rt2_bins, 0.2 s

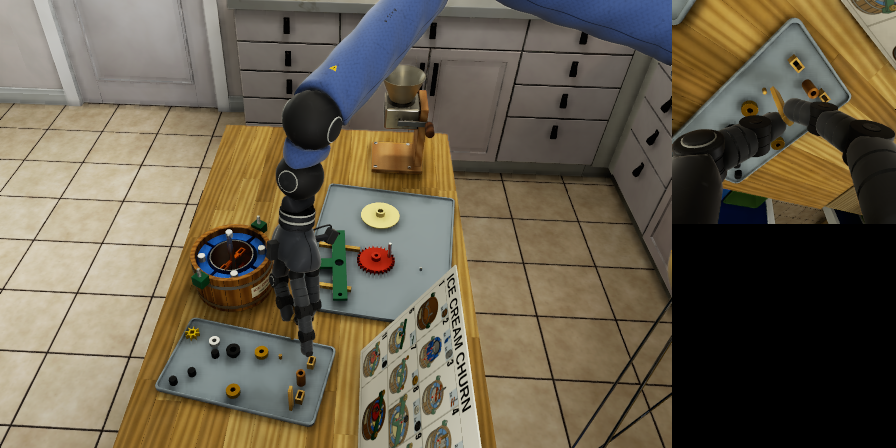R 785 -8 127, 2 31 -95, -68 70 21, 37, tips 0 -10 176, 15 9 177, -15 90 178. Base. Camera 581 627 947, 14 -73 -67, -98 -20 1

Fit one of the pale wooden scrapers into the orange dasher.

0 162 106 143 128 128 124 218 128 128 128 128 128 128 128 128 128 128 128 128
